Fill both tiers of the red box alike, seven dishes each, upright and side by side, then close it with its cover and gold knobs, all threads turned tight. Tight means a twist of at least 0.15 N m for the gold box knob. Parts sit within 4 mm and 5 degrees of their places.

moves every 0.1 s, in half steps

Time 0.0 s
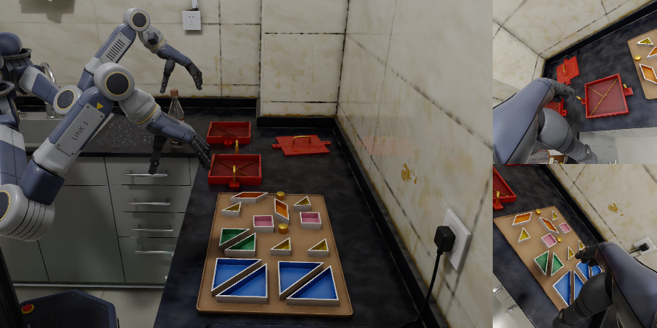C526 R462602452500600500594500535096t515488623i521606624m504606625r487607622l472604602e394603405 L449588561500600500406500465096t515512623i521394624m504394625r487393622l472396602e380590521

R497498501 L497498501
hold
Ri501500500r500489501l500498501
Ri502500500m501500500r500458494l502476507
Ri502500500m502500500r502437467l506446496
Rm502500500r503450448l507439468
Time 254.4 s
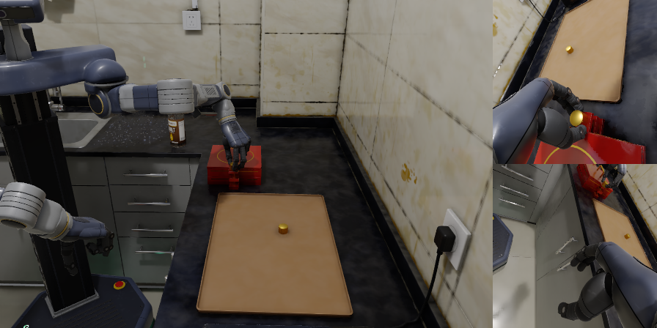C526 R412648426500600500555500584062t515508624i524585625m507585625r490540566l479539560e326608412 L490648546499600500436500577022t515472624i525435626m507434626r490458556l478458551e453577503

L498498499501406498500e442478442
L496498499501400498500i499498499m500499499
L496498501500400500500r500501502l500501501e413496426
L497498501502402501500t500501500r500501504l501503503e403494431
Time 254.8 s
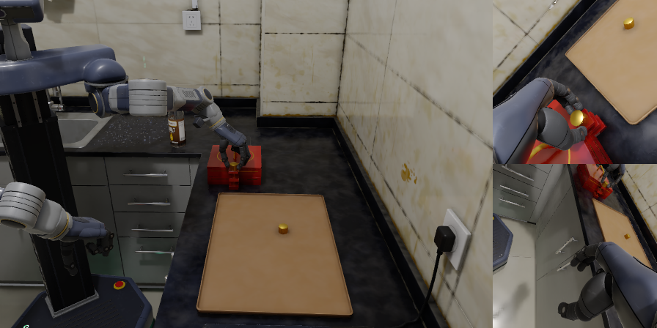C526 R412648426500600500555500584062t515508624i524585625m507585625r490540566l479539560e326607412 L490648547499600499401500513026t515473624i524433625m507433625r490459557l478459552e439574490

L498498499502406501500l501502505e403488444
L498498499502420501500m500500501r500501506e421472467
L500498500503436499500l500500502e444472485
L500500500503444499500r500501505l500500502
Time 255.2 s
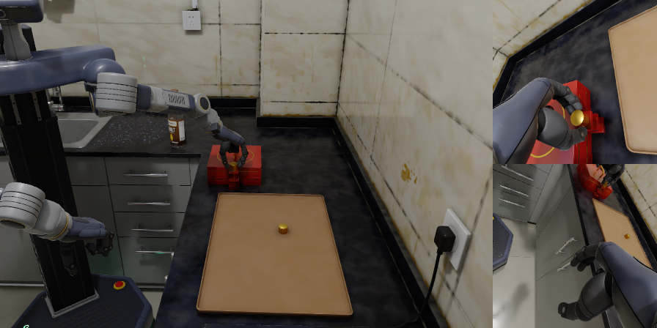C526 R412648426500600500555500584062t515508624i524585625m507585625r490540566l479539560e326607412 L490648546500600499410500457026t515474624i524433625m507432626r490460564l479461556e422569482

L500500500500446500500r500500502
L503500499500446500500r500500502l500500502e472564471
L502498501502444501500e472612463
L499498502502442501500l500500502e478628471
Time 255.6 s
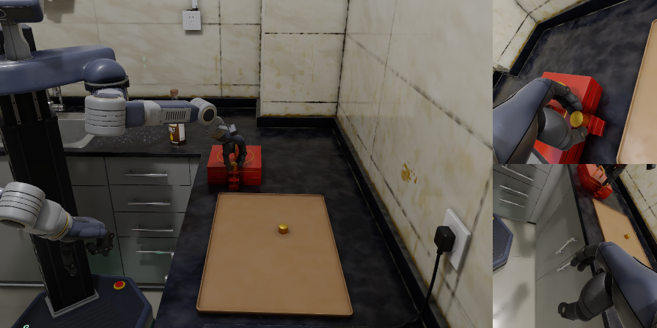C526 R412648426500600500555500584062t515508624i524585625m507585625r490540566l479539560e326607412 L490648546500600500434500425026t515474624i524433625m507432626r490460566l478461559e416580477

L499500502500432500500e497624490
L499500502498418499500
L499500504498406499500
L499500502498400499500
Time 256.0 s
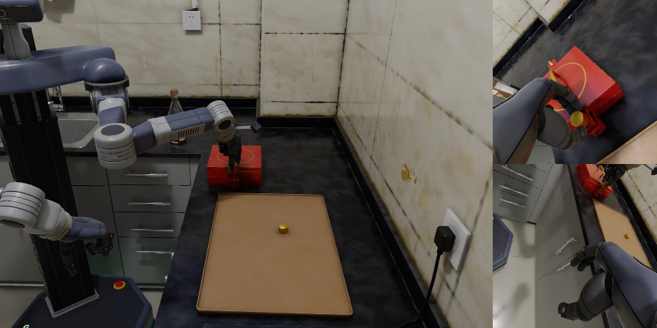C526 R412648426500600500555500584062t515508624i524585625m507585625r490540566l479539560e326607412 L490648546500600500491500400026t515474624i524433625m507432626r490460566l478461560e419600477

L499500502500404500500e572506531
L499500502500418500500
L499500502498444499500
L499498502497474501500
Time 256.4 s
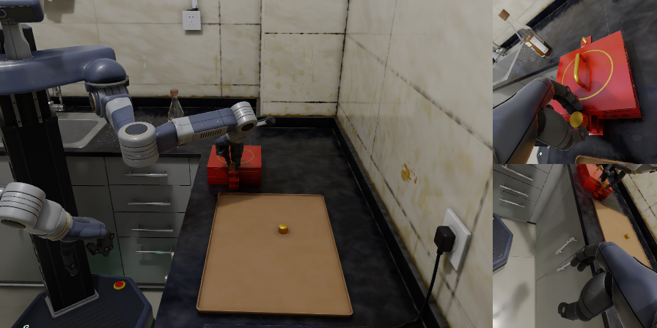C526 R412648426500600500555500584062t515508624i524585625m507585625r490540566l479539560e326607412 L490648546500600501542501409027t515474624i524433625m507432626r490460566l478461560e431602483

hold
L498498499498500499500
L498500499
Lt500495500i500504501m500506500
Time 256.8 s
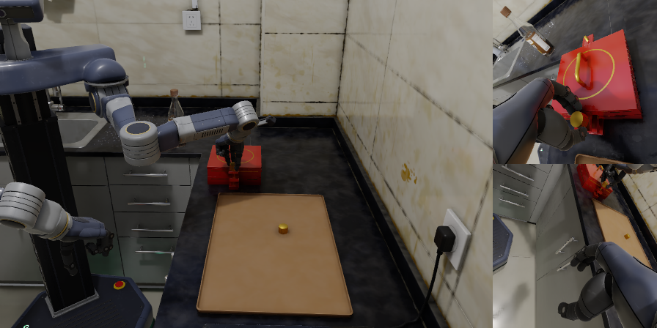C526 R412648426500600500555500584062t515508624i524585625m507585625r490540566l479539560e326607412 L490648546500600501543501410026t515474624i524433625m507433626r490460566l478461560e432601483

L497500501498502499500
L497500501498506499500t500495500i500505500m500506500
L497500501500506500500t500500499i500507499m499501499
L497500501500518500500i500507499e484496490
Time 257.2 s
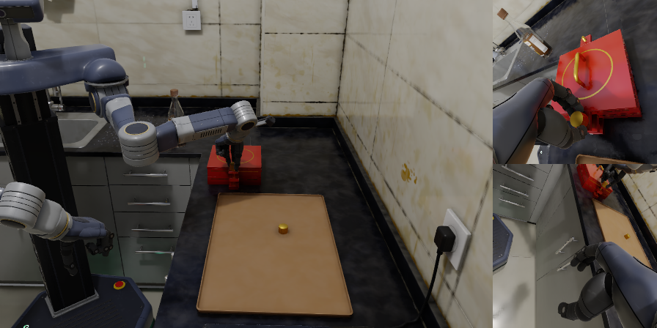C526 R412648426500600500555500584062t515508624i524585625m507585625r490540566l479539560e326607412 L490648546500600500539500408020t515473625i524439626m506437626r490460566l478461560e432602483

L497500501500544500500t500495499i499502500m500504499
L498498499500572500500t500487498i499502499m500506499r500500498l501500498
L498498499500598500500t501482496i498505498m500508498r500500497e430494470
L497498501500604500500t501481495i498508497m499509496r500500497l501499497
